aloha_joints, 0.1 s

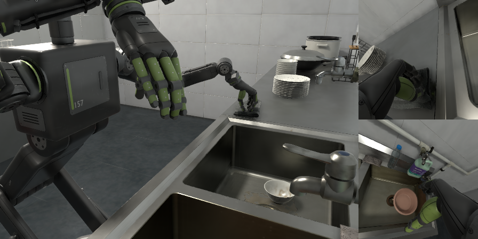R joints 124 46 -89 109 -97 104 -97, 460 -208 1109, 0 0 -100, 91 -42 0, 96, tips 15 -12 123, 21 106 124, 4 106 125, -13 107 122, -28 104 102. L joints -4 60 28 89 47 -72 16, 415 636 831, 2 2 -100, -85 -53 -3, 13, tips 15 -33 124, 21 -61 125, 4 -62 126, -13 -62 122, -28 -64 109. Torso joints 329. Camera 702 -600 1248, -43 83 -35, 89 45 -1
[-0.072, 1.054, 0.484, 1.551, 0.824, -1.258, 0.287, 0.14, 0.015, -0.033, 0.124, 0.021, -0.061, 0.125, 0.004, -0.062, 0.126, -0.013, -0.062, 0.122, -0.028, -0.064, 0.109, 2.160, 0.796, -1.555, 1.904, -1.693, 1.808, -1.688, 1.00, 0.015, -0.012, 0.123, 0.021, 0.106, 0.124, 0.004, 0.106, 0.125, -0.013, 0.107, 0.122, -0.028, 0.104, 0.102, 0.329]

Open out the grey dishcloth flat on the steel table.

[-0.078, 1.036, 0.475, 1.545, 0.812, -1.236, 0.283, 0.14, 0.015, -0.032, 0.125, 0.021, -0.061, 0.125, 0.004, -0.061, 0.125, -0.013, -0.063, 0.122, -0.028, -0.065, 0.109, 2.160, 0.796, -1.555, 1.904, -1.693, 1.808, -1.688, 1.00, 0.015, -0.012, 0.123, 0.021, 0.106, 0.124, 0.004, 0.106, 0.125, -0.013, 0.107, 0.122, -0.028, 0.104, 0.102, 0.329]
